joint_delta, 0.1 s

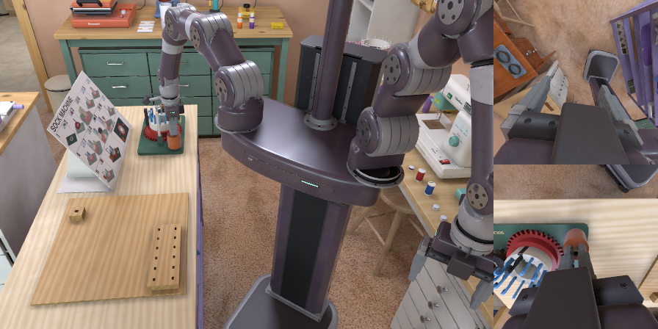R joints 113 56 28 71 1 25 109, -110 -596 916, 0 -1 -100, 67 74 0, 14. L joints 43 11 9 128 0 32 -43, 271 388 1154, 0 0 -100, 0 -100 0, 94. Torso joints 873. Base. Camera 811 289 1738, -68 -40 -62, -53 85 3

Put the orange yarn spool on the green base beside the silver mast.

R500499501501500500500516 B500500500
